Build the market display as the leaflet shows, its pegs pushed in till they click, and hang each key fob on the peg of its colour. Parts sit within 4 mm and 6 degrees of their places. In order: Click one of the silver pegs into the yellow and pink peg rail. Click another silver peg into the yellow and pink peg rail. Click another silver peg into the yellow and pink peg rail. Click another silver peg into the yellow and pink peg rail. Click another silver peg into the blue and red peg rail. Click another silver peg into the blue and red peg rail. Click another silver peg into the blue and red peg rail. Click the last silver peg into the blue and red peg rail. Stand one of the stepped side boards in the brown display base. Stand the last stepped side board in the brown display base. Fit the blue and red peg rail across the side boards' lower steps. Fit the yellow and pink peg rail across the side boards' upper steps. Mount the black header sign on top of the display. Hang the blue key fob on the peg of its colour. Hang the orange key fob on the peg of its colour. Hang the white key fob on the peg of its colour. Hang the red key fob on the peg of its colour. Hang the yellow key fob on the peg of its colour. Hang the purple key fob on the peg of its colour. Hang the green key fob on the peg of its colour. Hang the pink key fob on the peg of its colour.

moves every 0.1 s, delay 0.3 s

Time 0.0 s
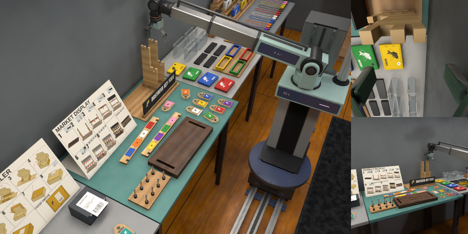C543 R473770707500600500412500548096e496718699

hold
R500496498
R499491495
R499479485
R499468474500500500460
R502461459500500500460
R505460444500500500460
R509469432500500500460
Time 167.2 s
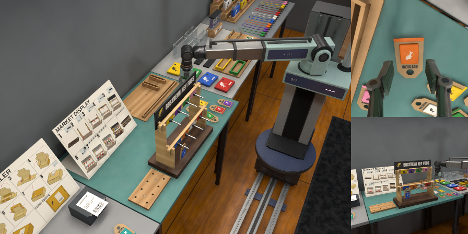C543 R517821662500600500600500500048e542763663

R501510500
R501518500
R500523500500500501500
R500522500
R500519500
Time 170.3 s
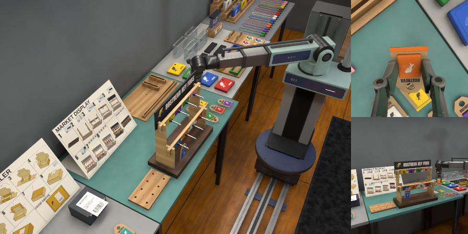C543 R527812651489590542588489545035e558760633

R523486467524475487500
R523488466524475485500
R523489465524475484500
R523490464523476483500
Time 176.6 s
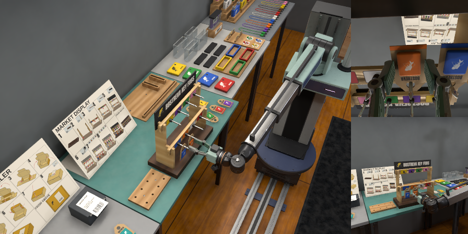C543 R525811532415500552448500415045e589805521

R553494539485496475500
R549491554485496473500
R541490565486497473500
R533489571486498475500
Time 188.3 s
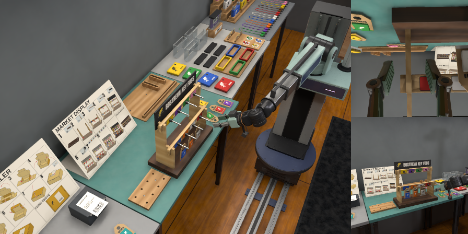C543 R558807572430557542450502414048e614774563

R512515573482500469500
R511520567481500468500
R509523559481500468500
R508522549482499470500
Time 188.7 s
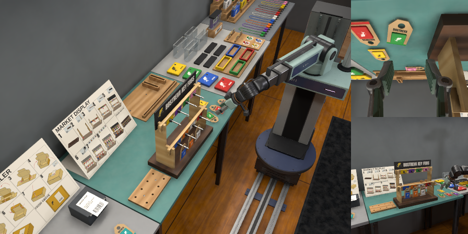C543 R562809597452583530450502413048e610762592

R506521539483499473500
R504518529487499479500
R503515522491500485500
R502511514495500491500
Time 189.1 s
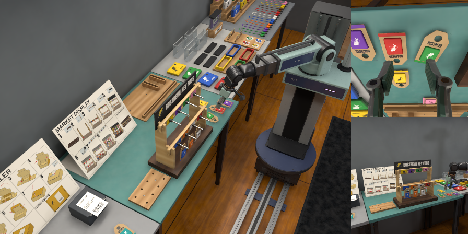C543 R565816615483598511451502413048e599759616

R501508509
R500505505499500498500
hold
hold
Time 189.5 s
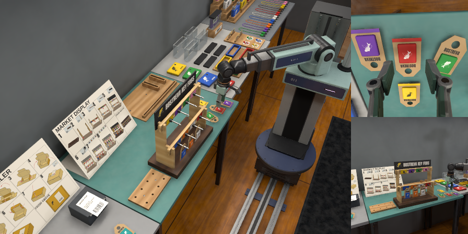C543 R566820622499600501452500412048e591762629

R500500500
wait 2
R500505500
R500510500
R500518500500501500500
R500523500
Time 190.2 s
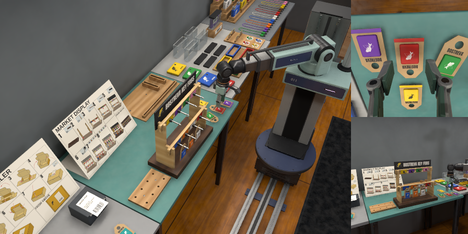C543 R566821623500600500452500412048e590763630

R500523500
R501520500
R500514500
R500509500
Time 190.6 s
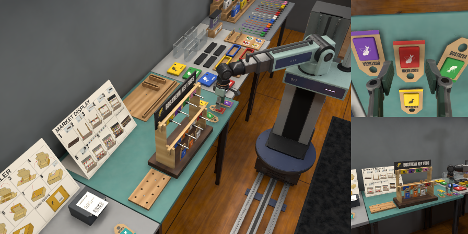C543 R566825623500600500451500413048e590767630

R500505500
hold
hold
R500500500500500500480
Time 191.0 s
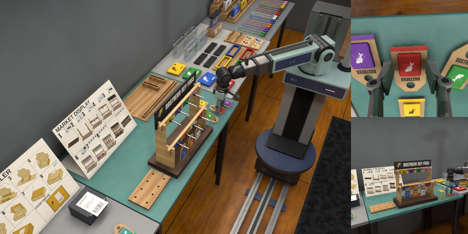C543 R566831623500600500451500413048e590771630

hold
hold
hold
hold
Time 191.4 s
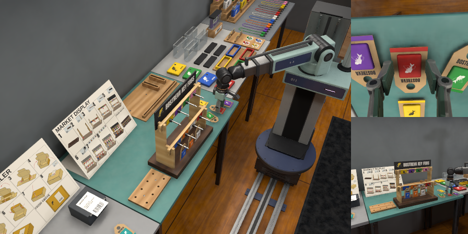C543 R566831623500600500451500413048e590771630

hold
hold
R500500500500500500504
hold
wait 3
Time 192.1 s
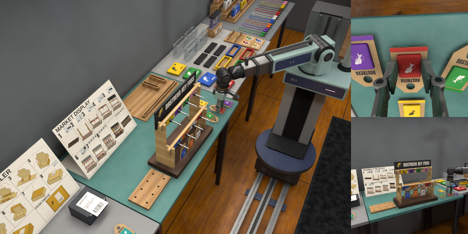C543 R566831623500600500451500413035e590771630

hold
R500494500
R500488499500500501500
R499483498503499505500
R499481496506499510500
R498481491512499517500
R498482485515499522500
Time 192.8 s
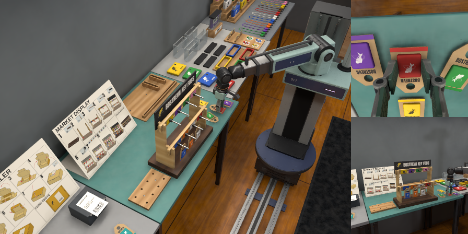C543 R566830623500600500451500413035e590770630

R497482476518499527500
R497483466518498529500
R497484453518498531500
R498487442518498531500
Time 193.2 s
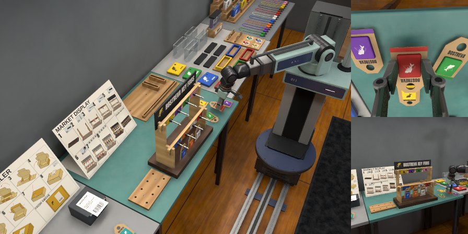C543 R565824621486598510452502412035e597766624

R498490433517499532500
R498492427517499531500
R496492424516499531500
R494492424516500531500
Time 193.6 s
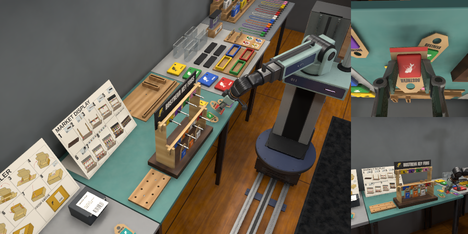C543 R565819608456585528452504412035e610768606

R491492426516500531500
R489491430516500532500
R486490437516501532500
R483489446515501532500
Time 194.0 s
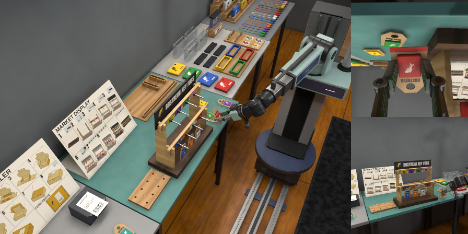C543 R564817586432560541451504413035e619778580

R481489458514501529500
R479491470512501524500
R480493483509500517500
R482495493505500511500
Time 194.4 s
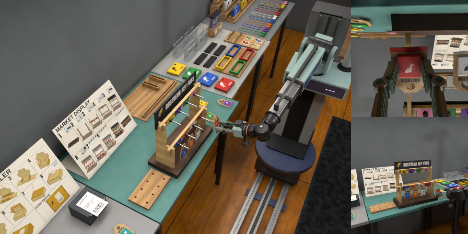C543 R560814565417526550449502414035e621793557

R486497500
R491498502501500502500
hold
hold
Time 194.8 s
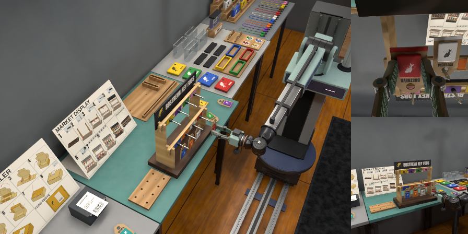C543 R553812558414502552448500414035e616803548

hold
hold
R497500501
R495500503
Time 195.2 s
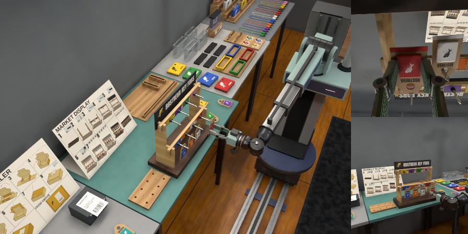C543 R551811558414500552448500414035e614804548

R491500505
R489500507
R486499509
R484499510
R485500509
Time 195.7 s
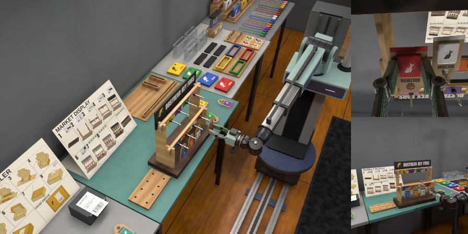C543 R549811559414500552448500414035e613804548

R487502507
R491502506
R494502504
hold
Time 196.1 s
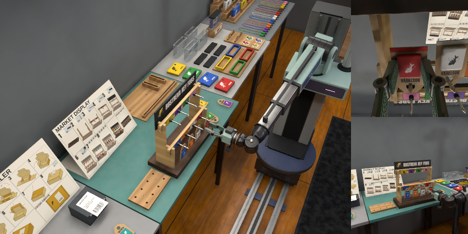C543 R545811562414500552448500414035e609803551

R498501501499500500510
hold
hold
hold
